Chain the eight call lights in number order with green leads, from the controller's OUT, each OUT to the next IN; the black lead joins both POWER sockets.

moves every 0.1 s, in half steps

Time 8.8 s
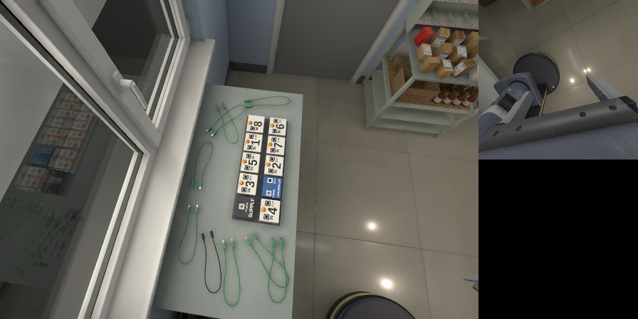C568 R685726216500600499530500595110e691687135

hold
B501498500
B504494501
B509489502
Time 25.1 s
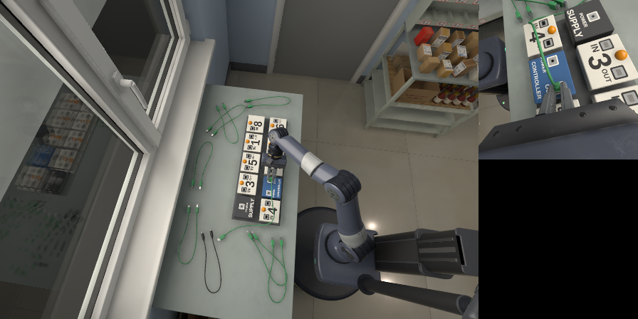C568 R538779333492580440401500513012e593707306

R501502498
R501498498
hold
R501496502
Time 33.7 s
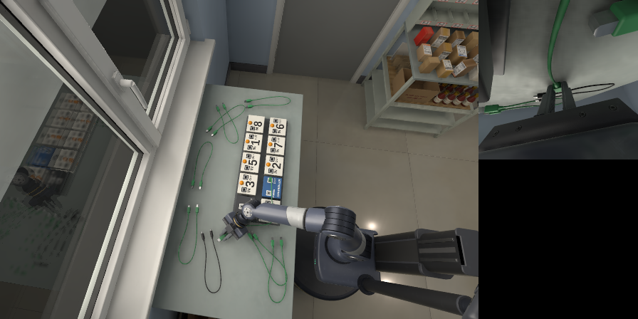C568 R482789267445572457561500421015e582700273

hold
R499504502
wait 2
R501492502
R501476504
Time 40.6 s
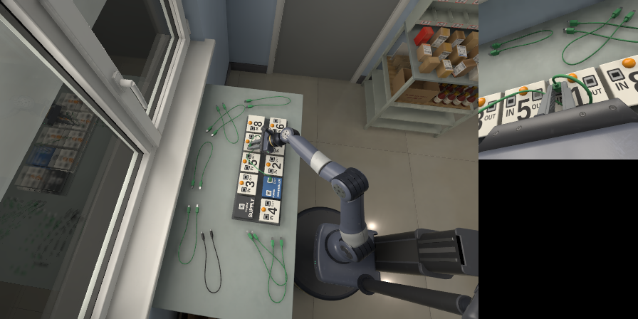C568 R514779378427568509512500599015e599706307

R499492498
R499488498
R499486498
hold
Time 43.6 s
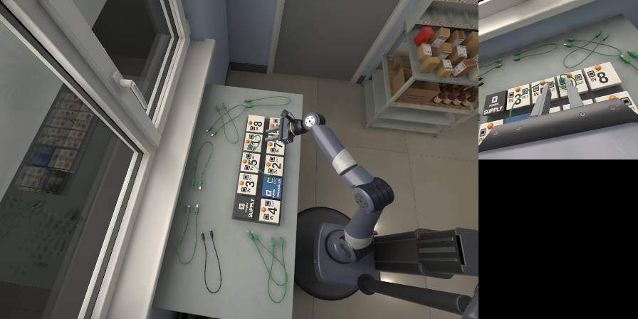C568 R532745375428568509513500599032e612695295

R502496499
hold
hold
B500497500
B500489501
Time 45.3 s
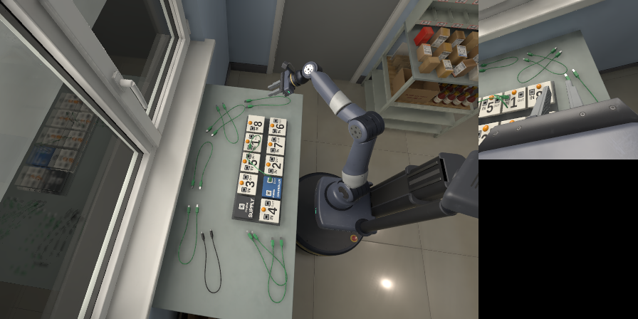C568 R537745439427568507510500600032e619695359

B500472502
B500484501
hold
hold
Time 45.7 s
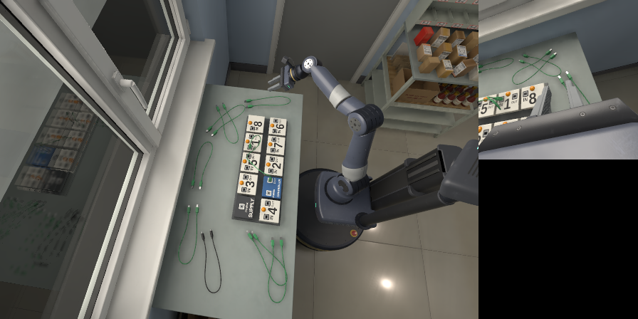C568 R538745445427568507509500600032e620695367

hold
hold
R495504506496502501500
R488508510492506500500
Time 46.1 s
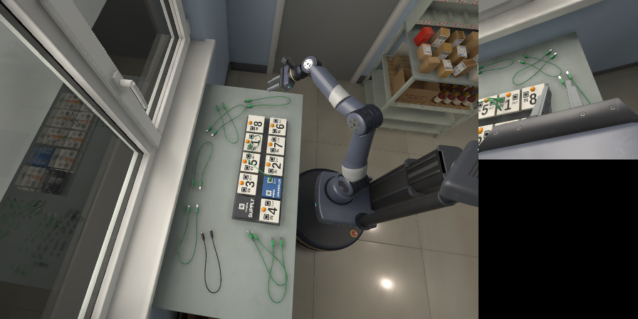C568 R537746445427568506511502599032e620696367

R487516512483514499500
R489520512474522497500
R490520509464528498500
R492520507458532500500
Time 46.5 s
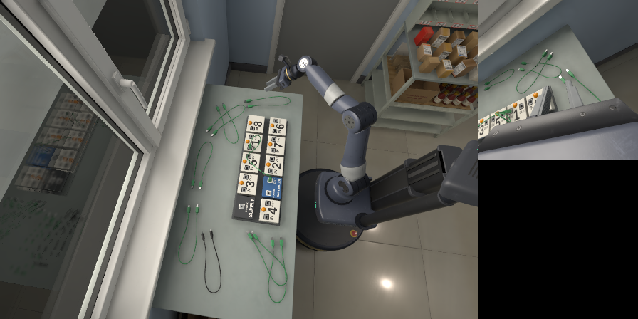C568 R534750448429571504528523593032e617698372

R493520506456536499500
R493520506455538497500
R493518506453536497500
R495520506454536499500
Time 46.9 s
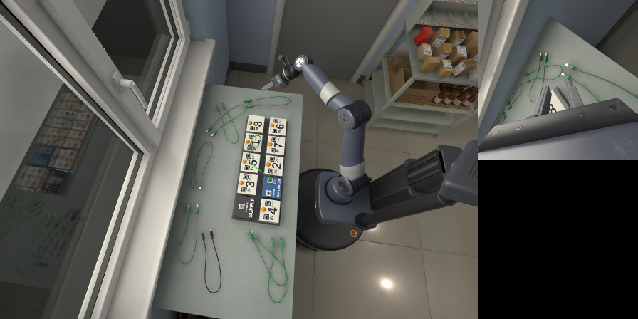C568 R533754450431572498552551569032e614702376

R495518506454538499500
R495518504453538497500
R495518506453538497500
R495520506454536499500
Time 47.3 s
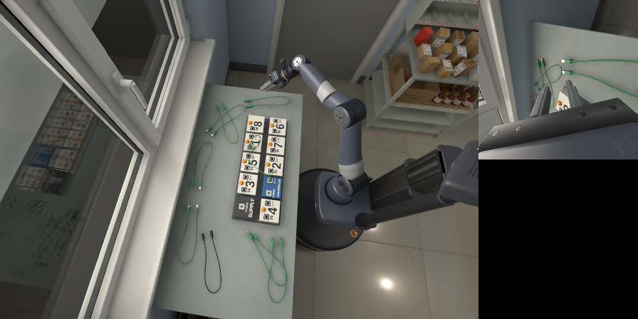C568 R532759451431572493567567531032e612705381

R495518506454536499500
R495520504453538497500
R495518504453538497500
R495518506456536499500
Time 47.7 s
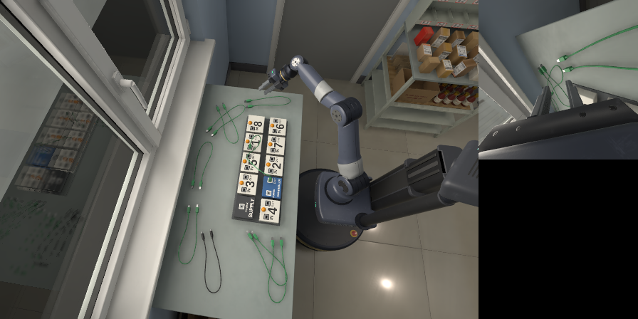C568 R530763452430570487571569487032e611709385

R495518506456536499500
R495518504454536499500
R495518504454536499500
R495518506453536497500
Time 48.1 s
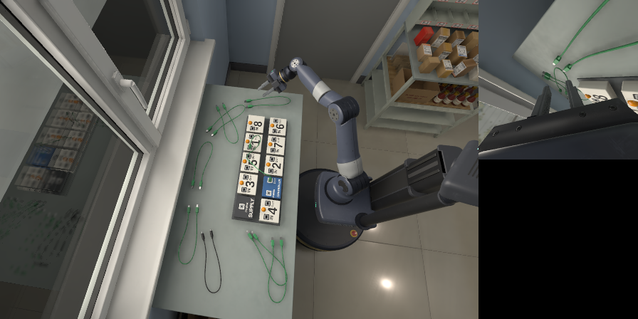C568 R529768453427566484563556446032e610712389

R495518506455538497500
R493518506455538497500
R493516506454536499500
R492518509454538499500
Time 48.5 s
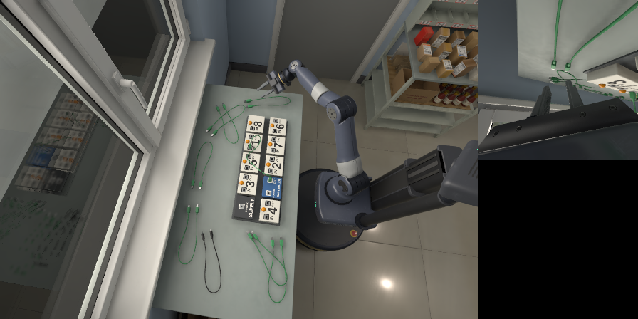C568 R528772455423561482543530415032e609715392

R490520509456536499500
R487522506458534498500
R481530506466528498500
R476540503475520499500
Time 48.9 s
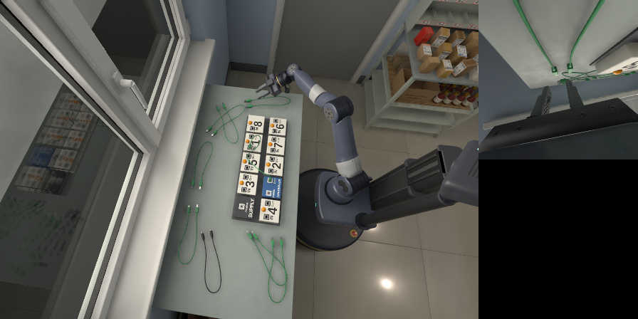C568 R524778457420558484522503403032e608718394

R478536503487510500500
R485526498
R493510496
hold
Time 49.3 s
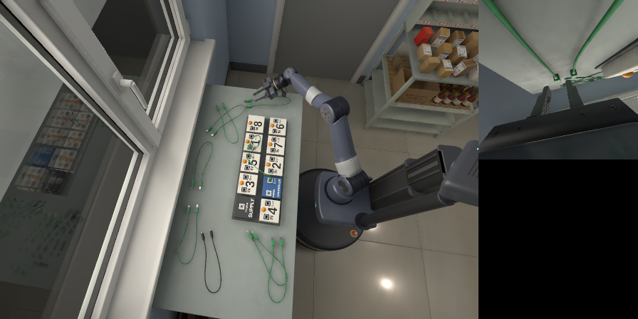C568 R521783457420558484520500402032e605721396

R502500499
hold
hold
hold
R493498498
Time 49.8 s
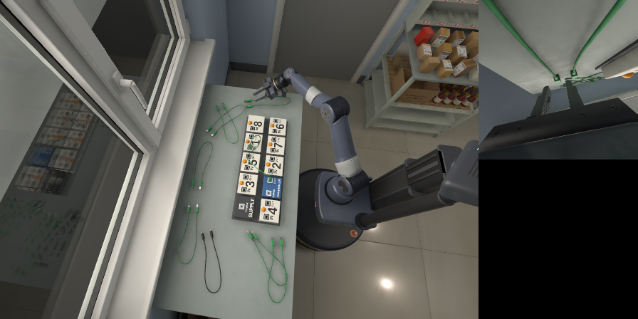C568 R521783457420558484520500402032e606721396

R487502498
R480506496
R475510495
R475512495
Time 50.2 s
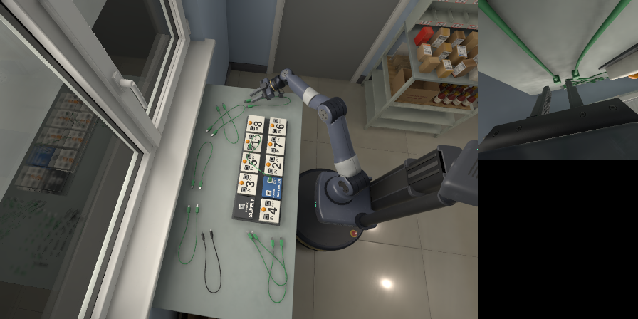C568 R516785456420558484520500402032e603723396

R478516496501502502500
R484518496
R491516497500500500500
R497510497
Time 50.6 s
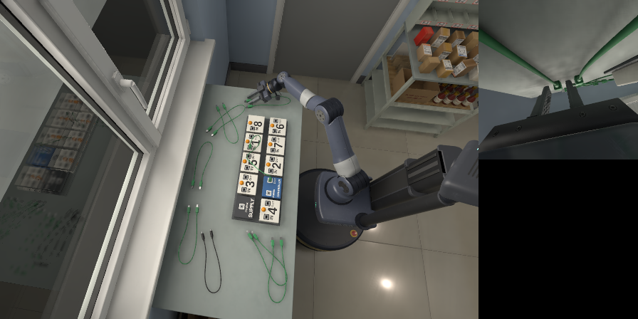C568 R513789456420557484519500402032e601725397

R499506498
hold
hold
R500500500500500500468
hold
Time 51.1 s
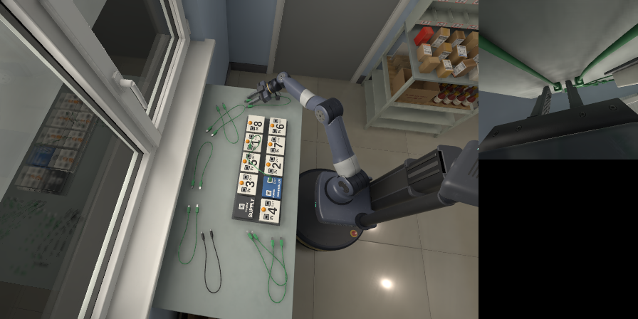C568 R513789456419557484519500402027e601726397

hold
hold
hold
hold
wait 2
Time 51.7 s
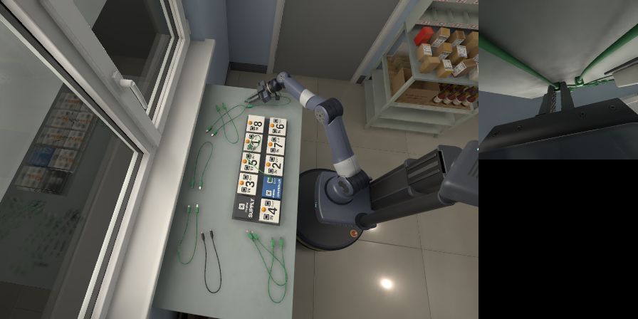C568 R513789456419557484519500402012e601726397

R501490498
R501474496
R501448489502498499500
R501426483505496494500
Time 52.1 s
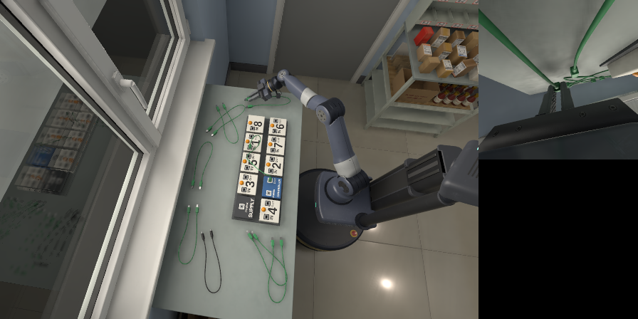C568 R513782454420558484520500402012e601723395

R502410472516488485500
R501408462528478475500
R502414458534472469500
R504428457536472466500
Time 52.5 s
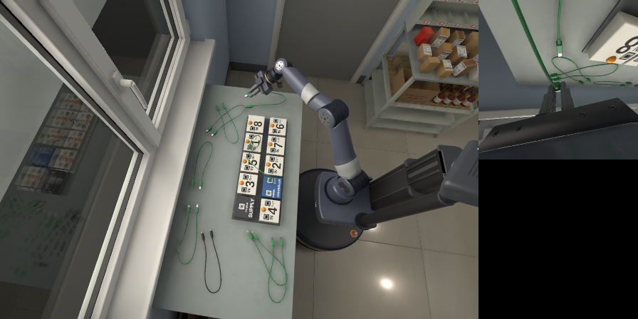C568 R513763447436575486537515408012e601716387

R503436453537470464500
R503444449537470464500
R504454443536470466500
R503458434538470466500
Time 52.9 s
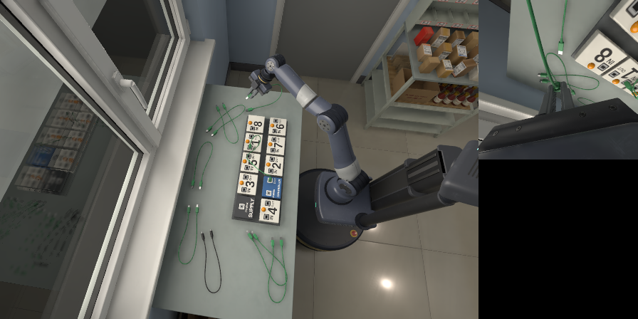C568 R514752435460591498562526426012e596711378

R504468430537472464500
R506478429535472464500
R505486427536470466500
R505492425536470466500
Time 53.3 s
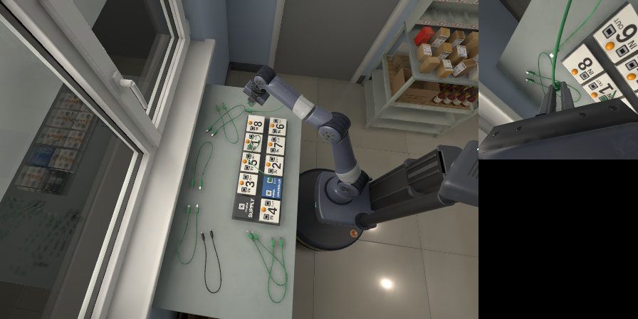C568 R515748420483597518583524449012e594705364

R505498425537472464500
R504506424537472464500
R505514425538470466500
R505526427536470466500
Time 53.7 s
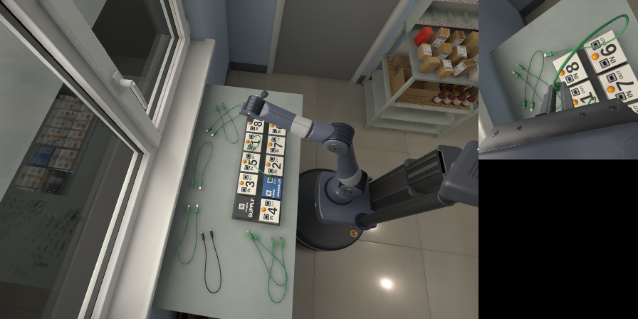C568 R515750403501590544596511475012e594700350

R506556436531476470500
R503582447524482476500
R503588468513490488500
R502580485
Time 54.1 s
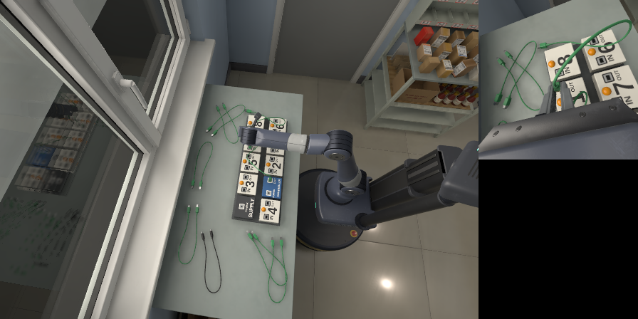C568 R516767394508582557599500487012e592699343

R503558495
R501534498
R502514499
hold
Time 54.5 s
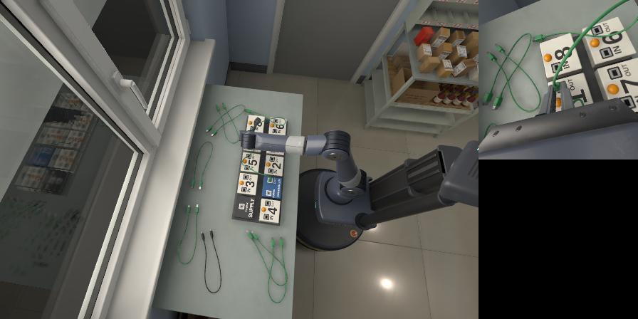C568 R516774393507582557599500487012e591700343

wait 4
R501500502
hold
hold
hold
R504500501
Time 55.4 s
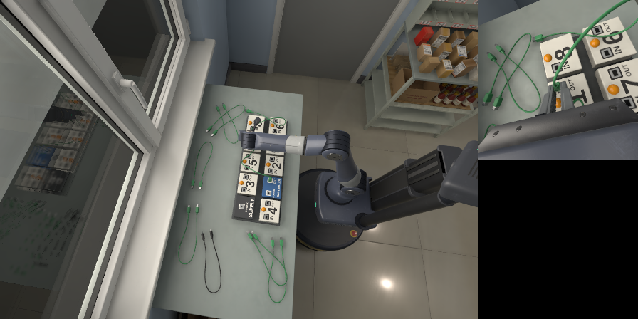C568 R516774394507582557599500487012e590701343

R507502502
R507504504499500498500
R506506505
R503510503
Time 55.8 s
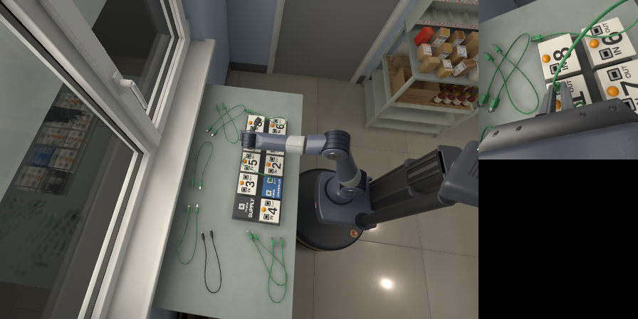C568 R517775394508582557599499487012e591701343

R502512501
R502512499
R500512500
R501516502
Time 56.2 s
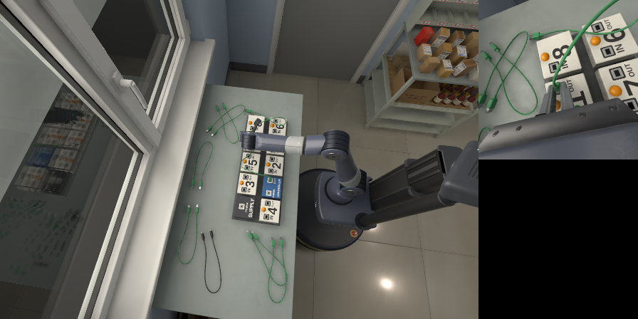C568 R517777394508582557599499487012e590701343

R502518501
R502520501
R502524501
R502526501
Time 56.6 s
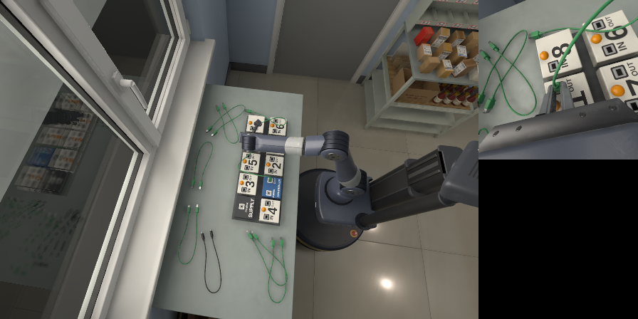C568 R517779394507581558599500487012e589701343

R502524501
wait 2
R502514501
R502506501
R502500501
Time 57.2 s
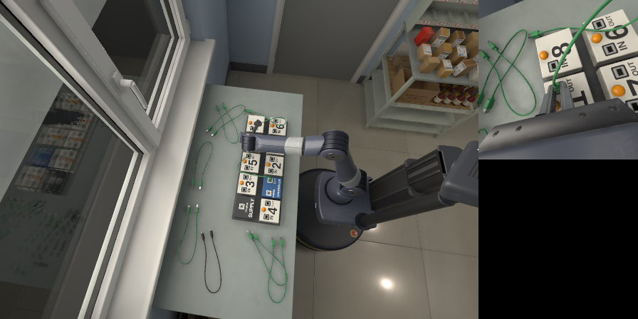C568 R517779394508582557599500487012e589701343

R502492501
R502490501
R502488501
hold
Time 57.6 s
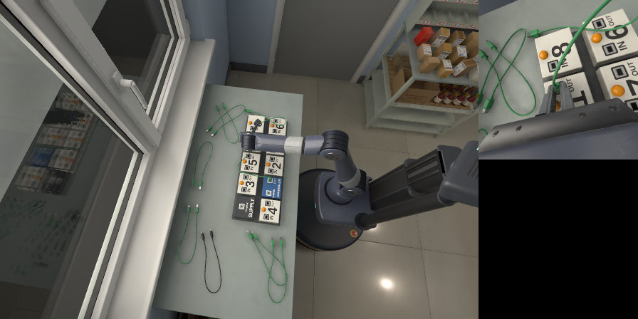C568 R517779394508582556599499487012e589701344

hold
R502496501
R502506501
R502512501
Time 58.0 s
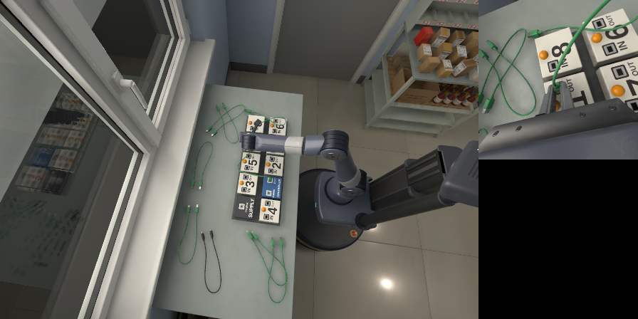C568 R517779394508582557599500487012e589701344

R502514501
R502516501
R502514501499500498500
R502510501
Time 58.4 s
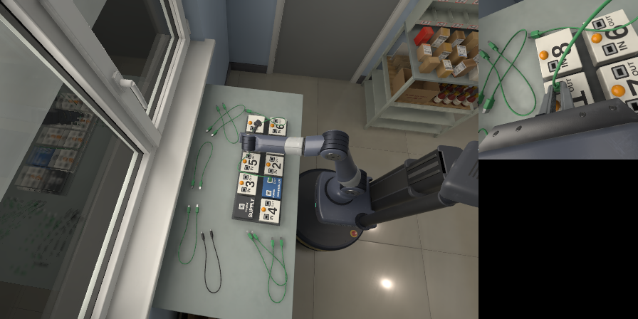C568 R517779394508581558599500487012e589701343

R502504501498500499520
R502500501
R502496501500500500500
hold
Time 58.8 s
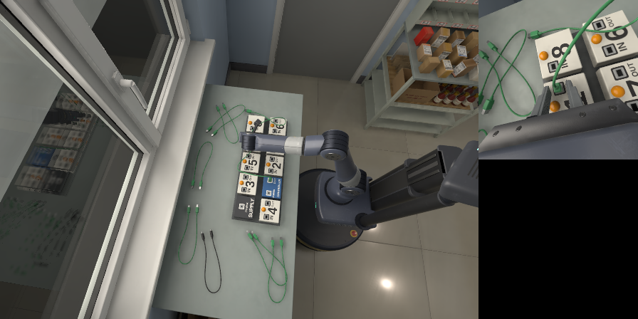C568 R517779394508582557599499487032e589701344

R501496498
R500490494
R498476486
R498454473
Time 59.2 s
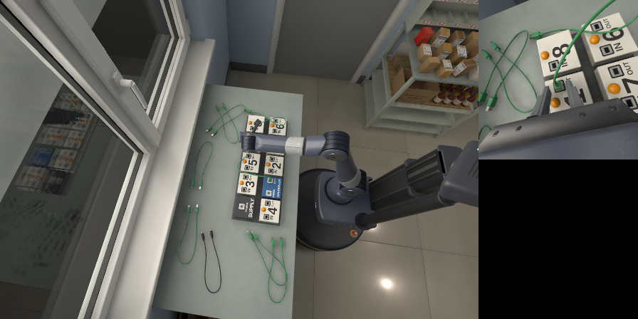C568 R517776392508582557599499487032e590701343

R497434461
R496412457
R495396456
R497400461
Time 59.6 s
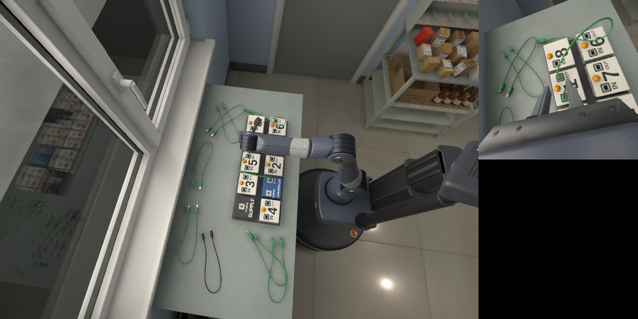C568 R515756383508582557599500487032e594698339

R498418471
R499440484
R501464489
R501484498
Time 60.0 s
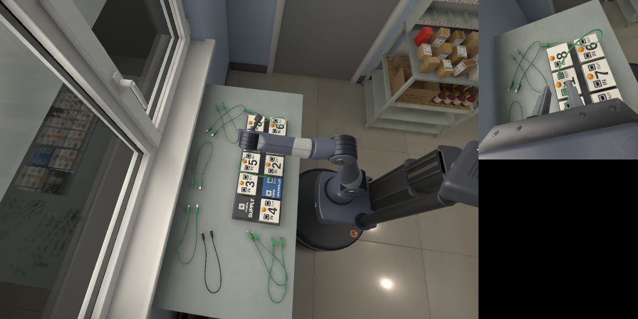C568 R515745379508582557599499487032e594698337

hold
hold
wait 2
R502498499
B500504500
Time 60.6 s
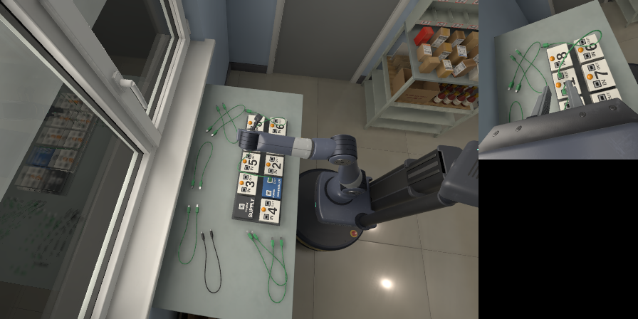C568 R515745379508582557599499487032e594698337

B500515500
B499530499
B499544499
B499553499
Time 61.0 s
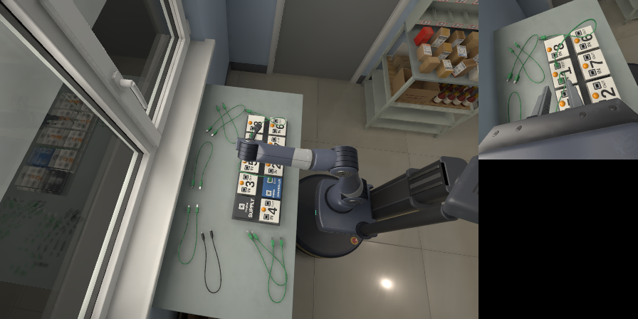C568 R514745365508582557599499487032e593698326

B499556500
B498554499
B499546499
B499535499
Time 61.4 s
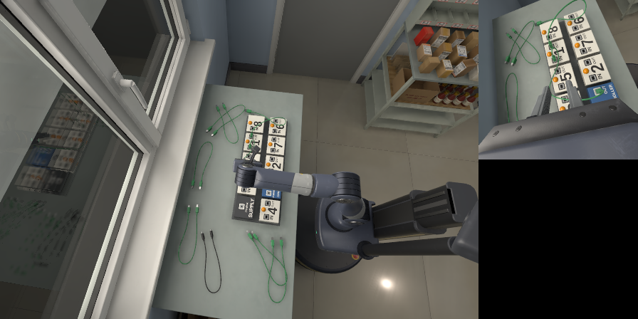C568 R511744343508582557599499487032e591698303

B500521500
hold
hold
hold
